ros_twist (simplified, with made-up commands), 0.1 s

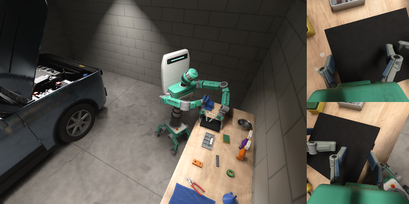R 468 -32 915, 61 -24 -75, -69 -62 -37, 58. L 588 23 913, 7 -53 -84, -92 -35 15, 116. Base. Camera 1111 -1211 2211, -63 44 -64, 57 82 0

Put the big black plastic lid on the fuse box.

right_twist: {linear: {x: 0.004, y: 0.000, z: 0.080}, angular: {x: 0.00, y: 0.00, z: 0.00}}
right_gripper: {position: 0.056}
left_twist: {linear: {x: -0.006, y: -0.005, z: 0.081}, angular: {x: 0.00, y: 0.00, z: 0.00}}
left_gripper: {position: 0.116}
cmd_vel: {linear: {x: 0.000, y: 0.000}, angular: {z: 0.00}}
